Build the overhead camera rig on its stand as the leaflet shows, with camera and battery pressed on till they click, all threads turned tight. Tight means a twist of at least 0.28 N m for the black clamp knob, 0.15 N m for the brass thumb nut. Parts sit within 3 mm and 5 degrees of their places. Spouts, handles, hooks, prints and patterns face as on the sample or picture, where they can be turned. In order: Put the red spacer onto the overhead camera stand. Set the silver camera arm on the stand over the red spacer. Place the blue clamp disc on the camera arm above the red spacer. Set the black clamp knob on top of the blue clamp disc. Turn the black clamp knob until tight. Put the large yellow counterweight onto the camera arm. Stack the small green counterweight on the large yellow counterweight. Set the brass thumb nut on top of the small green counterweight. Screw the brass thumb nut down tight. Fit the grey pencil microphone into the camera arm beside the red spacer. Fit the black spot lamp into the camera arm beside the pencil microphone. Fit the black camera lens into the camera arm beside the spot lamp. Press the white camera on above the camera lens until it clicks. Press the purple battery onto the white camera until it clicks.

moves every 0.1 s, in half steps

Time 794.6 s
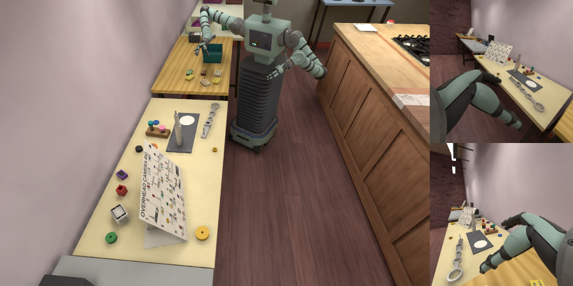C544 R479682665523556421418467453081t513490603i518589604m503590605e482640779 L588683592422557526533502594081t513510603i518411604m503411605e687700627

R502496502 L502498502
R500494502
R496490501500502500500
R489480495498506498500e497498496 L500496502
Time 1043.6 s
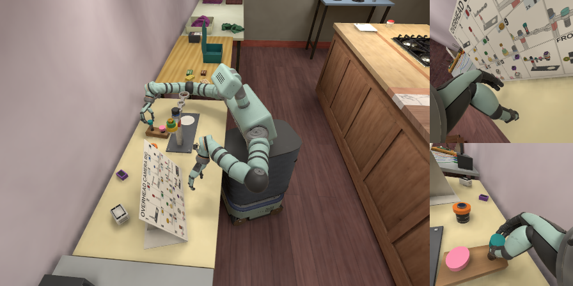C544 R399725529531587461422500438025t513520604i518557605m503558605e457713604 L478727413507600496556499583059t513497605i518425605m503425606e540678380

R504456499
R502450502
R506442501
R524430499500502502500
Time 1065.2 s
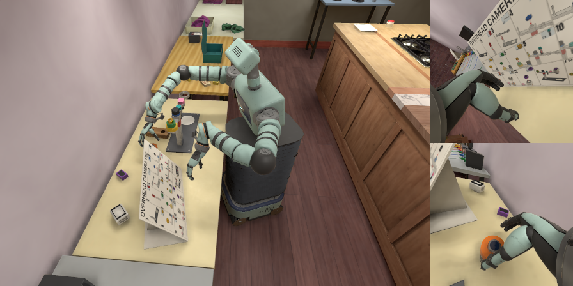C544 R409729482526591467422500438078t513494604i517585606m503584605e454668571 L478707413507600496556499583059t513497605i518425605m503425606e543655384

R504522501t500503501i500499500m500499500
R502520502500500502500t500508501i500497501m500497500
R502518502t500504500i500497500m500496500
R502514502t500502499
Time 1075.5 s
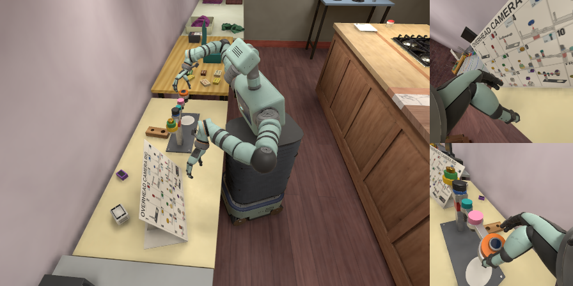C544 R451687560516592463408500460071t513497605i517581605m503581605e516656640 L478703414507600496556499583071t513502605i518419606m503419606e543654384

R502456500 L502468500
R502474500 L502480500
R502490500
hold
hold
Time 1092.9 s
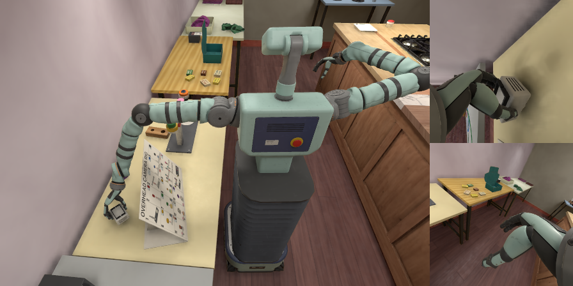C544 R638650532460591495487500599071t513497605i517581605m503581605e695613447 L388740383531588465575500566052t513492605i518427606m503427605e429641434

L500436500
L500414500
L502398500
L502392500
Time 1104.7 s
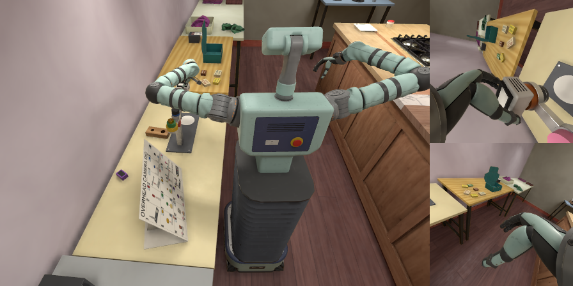C544 R638651533460591495487500599071t513497605i517581605m503581605e695613447 L452681559450587505489499401071t512503604i518419606m503419605e435639470

L489438479502490498500
L475448463504482497500t500495500i500504500m500505500
L462474444506472497500t500498500i500501500m500501500
L453492434506466497500t500490500i500506500m500503499
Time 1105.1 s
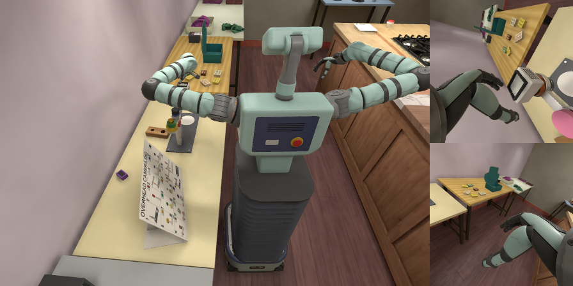C544 R638651533460591495487500599071t513497605i517581605m503581605e695613447 L447671552452587501502502400062t513498604i518423606m503423605e433630463

L450496430504464499500t500498500i500501500m500502500
L452498430504464499500t500493500i500504500m500503500
L453498432506464497500t500503500i500499500m500501500
L453498432506464497500
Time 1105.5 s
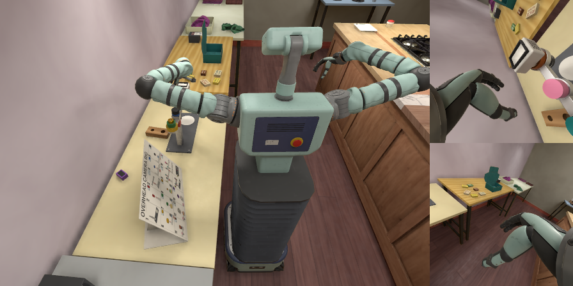C544 R638651533460591495487500599071t513497605i517581605m503581605e695613447 L437671536454588492529506405053t513492605i518427606m503426605e433620451

L453496432506464497500i500499500
L453496432504466497500
L453496432504466497500
L453496432506464497500
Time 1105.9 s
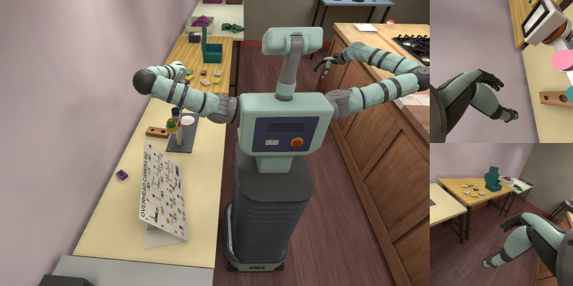C544 R638651532460591495487500599071t513497605i517581605m503581605e695613447 L426671521459590484554509416057t512495605i518426606m503426605e437608441

L452496430506464497500
L452498430504464499500
L453496432504464499500
L453496432506466497500
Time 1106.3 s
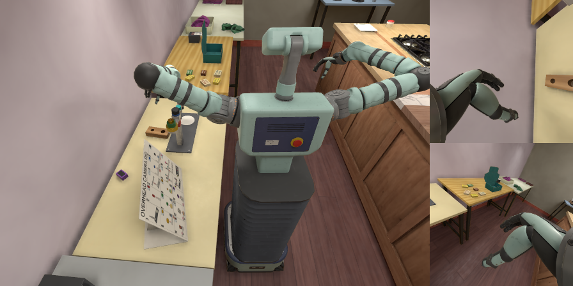C544 R638651533460591495487500599071t513497605i517581605m503581605e695613447 L416671506466591477575512435057t512495605i518426606m503426605e442599434

L451498432506466497500
L453500432504464497500
L453502434504464499500
L455508435506466499500
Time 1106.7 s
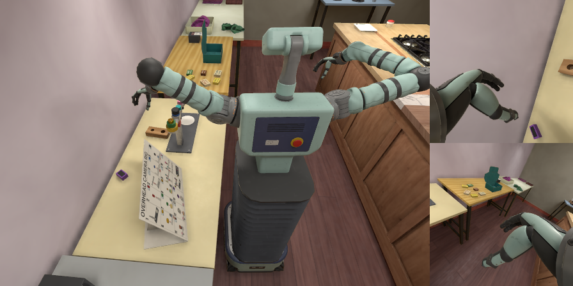C544 R638651533460591495487500599071t513497605i517581605m503581605e695613447 L406672491474593473590513457057t512495605i518426606m503426605e447593430

L458516439506466497500
L460522441506464497500e494504501
L462528444504464499500
L463536448504466499500
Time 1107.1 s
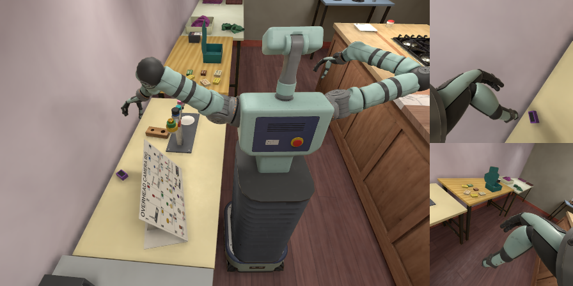C544 R638650533460591495487500599071t513497605i517581605m503581605e695612447 L397677478483595472598512484057t512495605i518426606m503426605e446593430

L465546450506466497500
L470552454506464497500
L472556457506464499500
L472560459506466499500
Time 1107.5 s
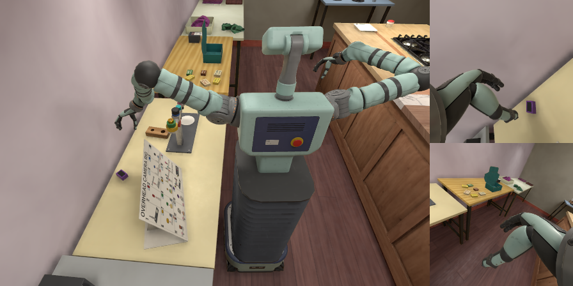C544 R638651533460591495487500599071t513497605i517581605m503581605e695612447 L390689468493596473599511511057t512495605i518426606m503426605e442599434

L472564459506466497500
L472566459506466497500
L475566461506466499500
L474564459506466499500
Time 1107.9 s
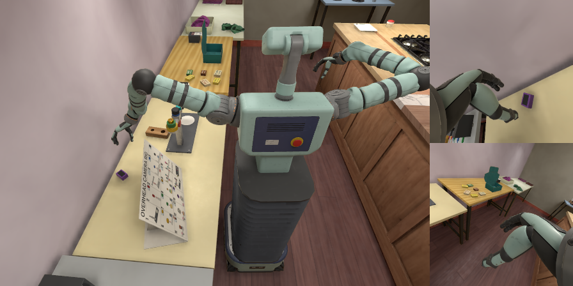C544 R638651533460591495487500599071t513497605i517581605m503581605e695612447 L384705459502597477592507537057t512495605i518426606m503426605e436609438

L474564459506466499500
L474564459506466499500
L474564459506466499500
L474564459506466499500
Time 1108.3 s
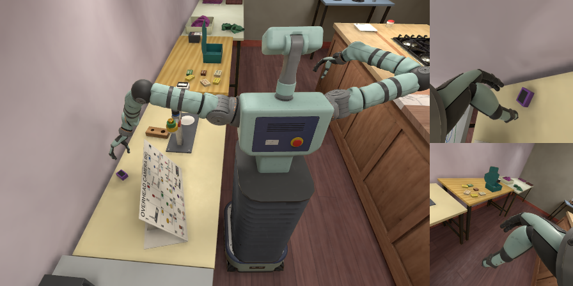C544 R638651533460591495487500599071t513497605i517581605m503581605e695612447 L378720451509598482579504561057t512495605i518426606m503426605e432622442

L475564461506466499500
L477556465504470499500
L482542472504476499500
L489526481504486499500
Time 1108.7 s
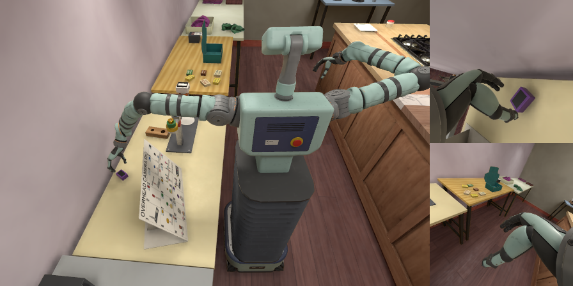C544 R638651533460591495487500599071t513497605i517581605m503581605e695612447 L373733444514598488563500578057t512495605i518426606m503426605e430636445

L497508490502494500500
L501498496
hold
hold
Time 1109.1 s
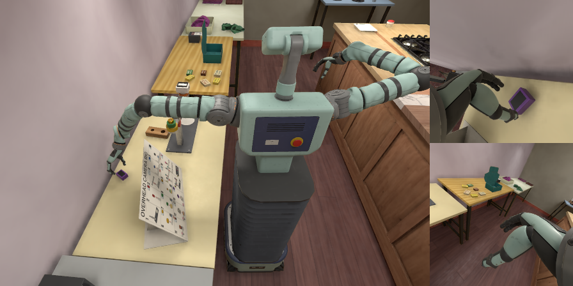C544 R638651533460591495487500599071t513497605i517581605m503581605e695612447 L373735443514598490561500579057t512495605i518426606m503426605e430638445

L502514498
L502532498t500498500i500502500m500503500
L500534498i500501500m500501500
L500530500t501492500i500504500m500503500
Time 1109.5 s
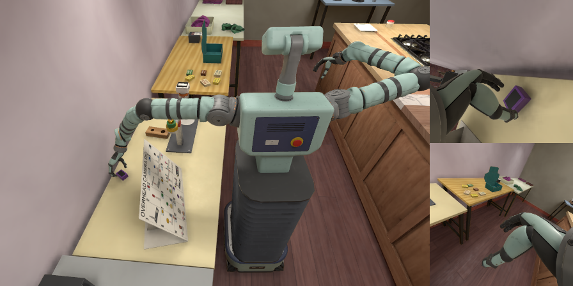C544 R638651533460591495487500599071t513497605i517581605m503581605e695612447 L373740442514598489561500579055t513494605i518427606m503427605e430644446

L502526500t500496500m500504500
L502522498t500496500i500504500m500505500
L502510498t500498500i500501500m500501500
L502500498t500489499i500506500m500503500
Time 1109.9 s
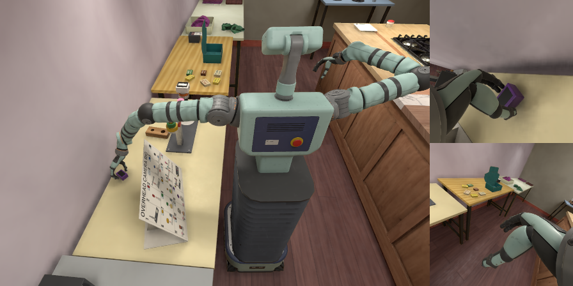C544 R638651533460591495487500599071t513497605i517581605m503581605e695612447 L373746442514598490561500579046t513490605i518430606m503431605e430649446

Lt500499500i500501500m500501500
Lt500493499i500506499m500504499
Lt501488498i500510499m500507499
Lt501481496i500514498m500509499
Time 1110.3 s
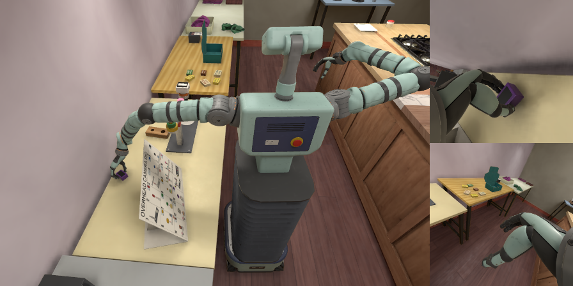C544 R638651533460591495487500599071t513497605i517581605m503581605e695612447 L373746442514598490561500579035t513483604i518436605m503435604e430649446

Lt501483496i500512498
Lt501481495i500513497m500508499
hold
Li499513497
hold
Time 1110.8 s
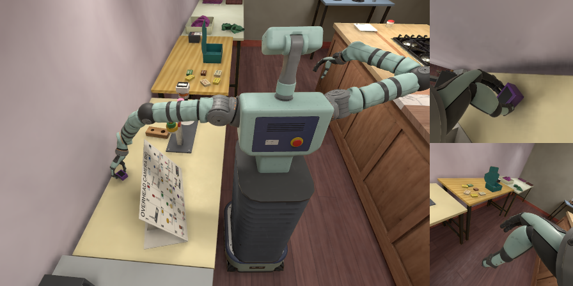C544 R638651533460591495487500599071t513497605i517581605m503581605e695612447 L373746442514598489561500579032t513482604i518438605m503437605e430649446

hold
L502480498
L502460500500502500500
L507438507500508500500
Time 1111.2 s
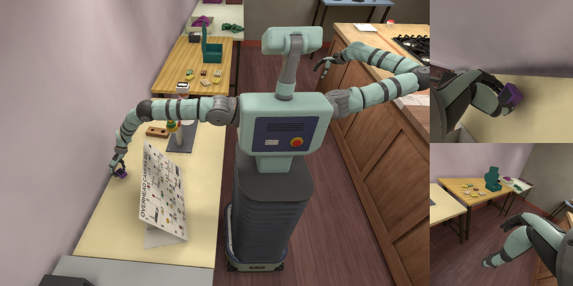C544 R638651533460591495487500599071t513497605i517581605m503581605e695612447 L373740443514598489562500578032t513482604i517437605m503437605e430645446

L514422514500514500500
L519416524500524500500
L524418531500532500500
L527420537500536498500
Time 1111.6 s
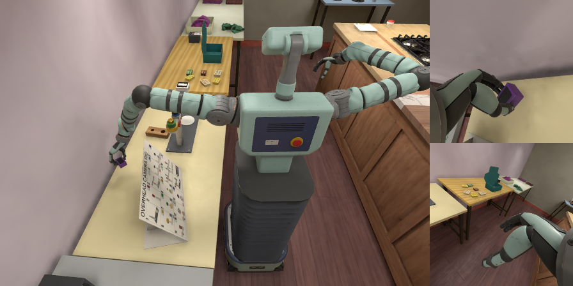C544 R638651533460591495487500599071t513497605i517581605m503581605e695612447 L377723449511598486577500564032t513482604i517437605m503437605e431626443

L527420537500536498500
L527420535500536500500
L527420535500536500500
L527420537500536498500e527440474
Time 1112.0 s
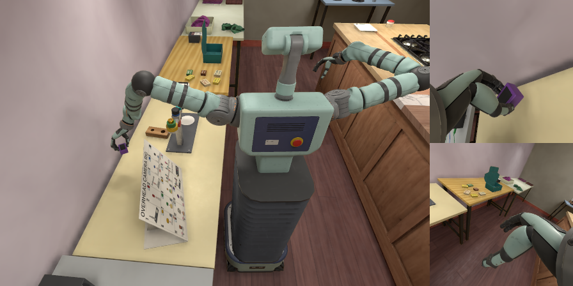C544 R638651533460591495487500599071t513497605i517581605m503581605e695612447 L383706457506598483591501540032t513482604i517437605m503437605e436609439

L527422535500536498500e528444470
L527422535502536500500e532446470
L527420535502536500500
L527420535500536498500
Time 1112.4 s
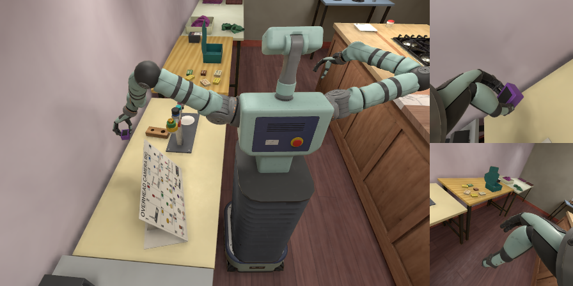C544 R638651532460591495487500599071t513497605i517581605m503581605e695612447 L388689465502598483599501514032t513482604i517437605m503437605e443597432

L527422535500536498500
L529426539500536500500
L530432540500536500500
L530440542500536498500
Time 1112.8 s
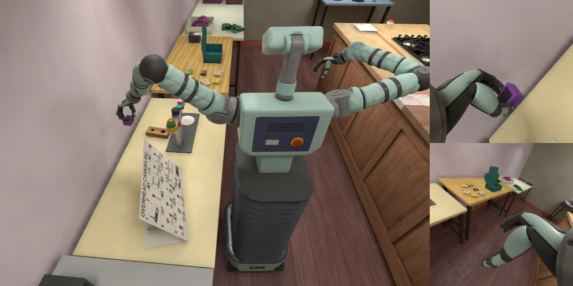C544 R638651533460591495487500599071t513497605i517581605m503581605e695612447 L395674474497598482599501485032t513482604i517437605m503437605e450589426

L534448546502534498500
L537456552502534500500e508498481
L540464555500536500500
L542472559500536500500
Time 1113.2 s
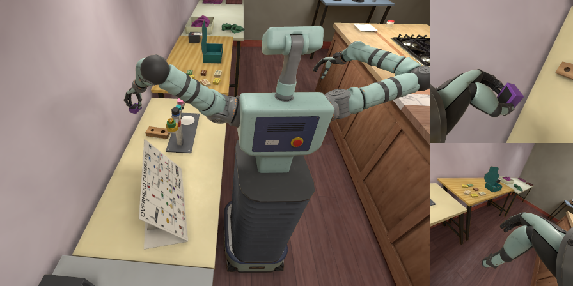C544 R638651532460591495487500599071t513497605i517581605m503581605e695612447 L403666486492598483591500459032t513482604i517437605m503437605e453588423

L545482563502536500500
L547490566502536500500
L549494568500536498500
L550496570500536498500
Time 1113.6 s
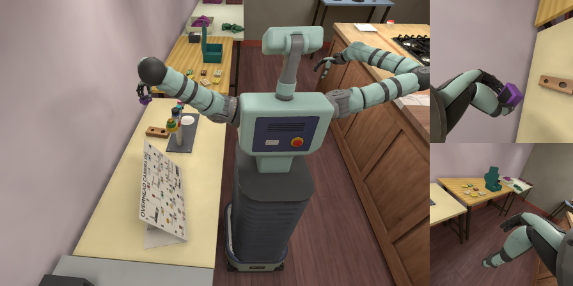C544 R638651533460591495487500599071t513497605i517581605m503581605e695612447 L413664502489598486577500436032t513482604i517437605m503437605e450591425

L550496570502536500500m501508498
L549496568502536500500
L549498568502536500500
L551498568502536500500
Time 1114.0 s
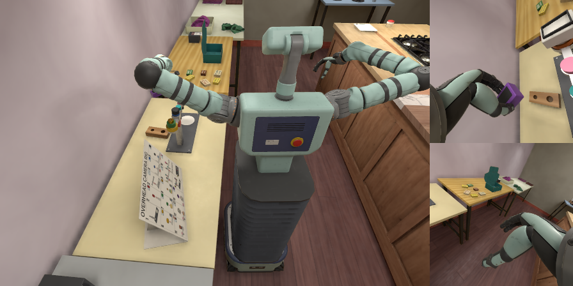C544 R638651533460591495487500599071t513497605i517581605m503581605e695612447 L424664518485598490556500417032t513482604i517438605m504437605e444597431

L551496568500536500500
L550496570500536500500
L550498570502536500500
L549498568502536500500
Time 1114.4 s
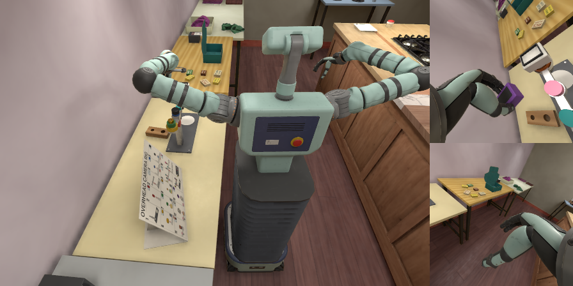C544 R638651533460591495487500599071t513497605i517581605m503581605e695612447 L435664534483598494531500405032t513482604i517438605m504437605e437608441

L549496568502536500500
L549496568502536500500
L550496570502536500500e493560568
L550498570500536500500
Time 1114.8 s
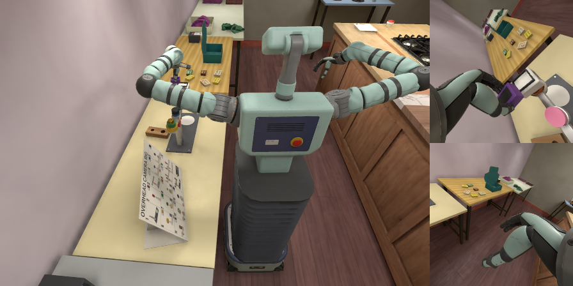C544 R638651533460591495487500599071t513497605i517581605m503581605e695612447 L446664550482598499504500400032t513482604i517438605m504437605e433622455

L549500564500534500500
L532510542502524500500
L516520518502512500500
L504514503
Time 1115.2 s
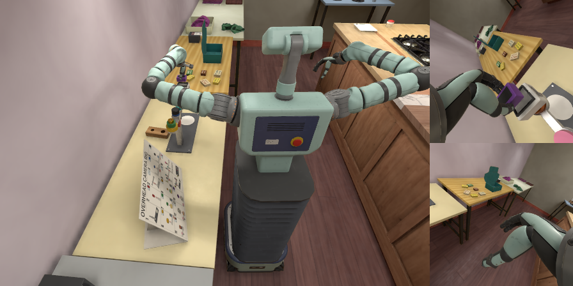C544 R638651533460591495487500599071t513497605i517581605m503581605e695612447 L452668559482598502488500401032t513482604i517438605m504437605e434630465

hold
L499498496
hold
L502500498t501477493i500515497m500510497
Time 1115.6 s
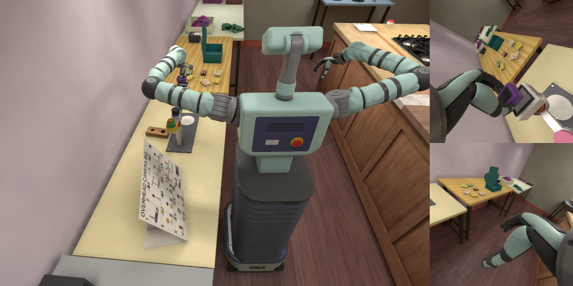C544 R638651533460591495487500599071t513497605i517581605m503581605e695612447 L452668559482598502489500401032t513482604i517438605m504437605e434630465

L502512498498500502500t503465486i500523493m500514495
L502522498497500504500t503463484i500524492
L502522498499500504500t504462483i499525491m500516494
L502518498
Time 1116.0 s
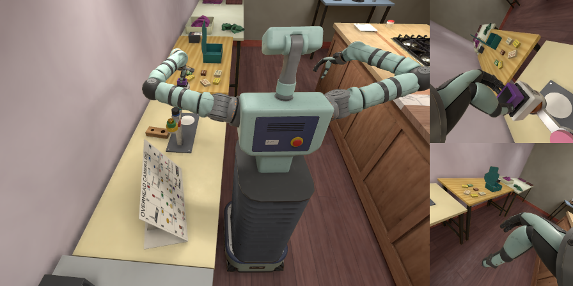C544 R638651533460591495487500599071t513497605i517581605m503581605e695612447 L452673559480598501489498401031t512481604i518438605m503438605e434632466

L500514498
L500514498
L500520498
L498524498
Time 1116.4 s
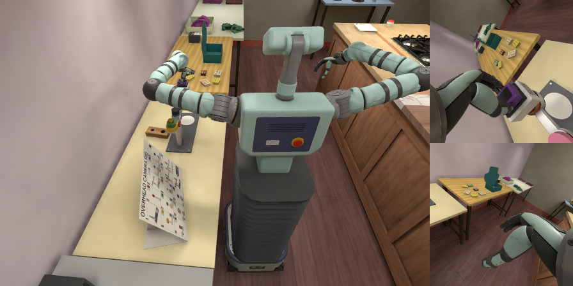C544 R638651532460591495487500599071t513497605i517581605m503581605e695612447 L452675559479598502488499401031t512481604i517438605m503438604e434633466

L496526499
L496528499i500526491m501515496
L494530499
L494534499
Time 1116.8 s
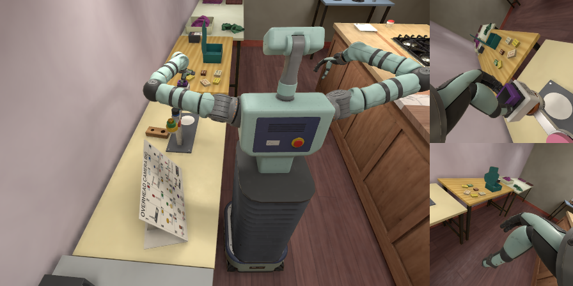C544 R639651532460591495487500599071t513497605i517581605m503581605e695613447 L452676559479598502489500401031t510482604i516439605m503438604e434634466

hold
hold
hold
L494518499
L494510499
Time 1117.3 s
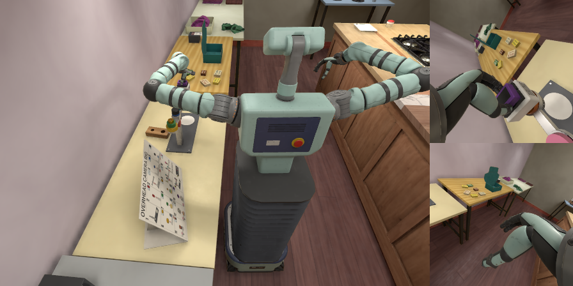C544 R639651532460591495487500599071t513497605i517581605m503581605e695613447 L452676559479598502489500401031t510481604i516439605m503438604e434634466

L494502499
L496494499
L496488499
L497482496
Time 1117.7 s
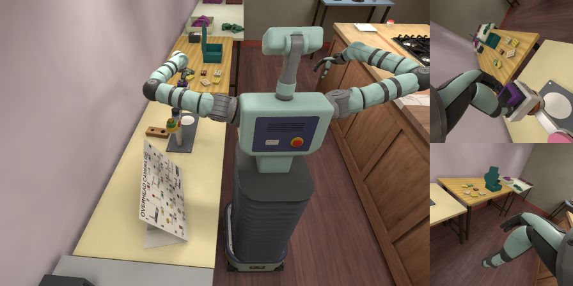C544 R638651533460591495487500599071t513497605i517581605m503581605e695613447 L452675559480598501488498401031t512482604i516439605m503438605e434633466

L499482496
hold
hold
hold
